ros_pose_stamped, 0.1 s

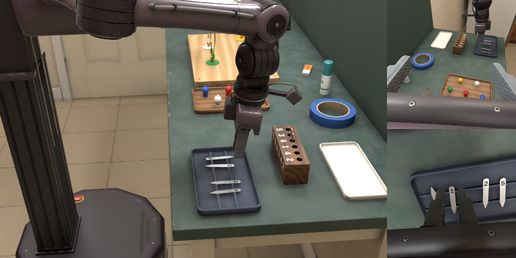R 443 -405 53, -14 1 -99, -7 -100 0, 16. L 480 83 314, 25 -92 -29, -97 -24 -9, 110. Camera 308 -1204 615, 4 84 -53, 100 -6 -2
right_pose: {position: {x: 0.4433, y: -0.4051, z: 0.0534}, orientation: {x: -0.997, y: 0.035, z: 0.070, w: 0.001}}
right_gripper: {position: 0.0162}
left_pose: {position: {x: 0.4802, y: 0.0834, z: 0.3136}, orientation: {x: 0.616, y: -0.514, z: 0.490, w: 0.340}}
left_gripper: {position: 0.1100}

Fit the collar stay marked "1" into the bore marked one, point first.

right_pose: {position: {x: 0.4414, y: -0.4046, z: 0.0435}, orientation: {x: -0.997, y: 0.030, z: 0.071, w: 0.001}}
left_pose: {position: {x: 0.4799, y: 0.0832, z: 0.3136}, orientation: {x: 0.616, y: -0.514, z: 0.491, w: 0.340}}
